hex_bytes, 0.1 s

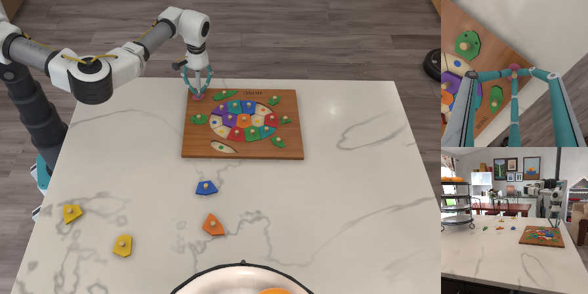R -85 980 979, -2 100 2, -10 -2 99, 12, tips 0 -13 198, 10 6 198, -10 6 198. Base. Camera 1013, 0 80 60, 100 0 0

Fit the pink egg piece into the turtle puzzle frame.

7FB8067E7800800800E988007F180081380580A7E280C805800800800
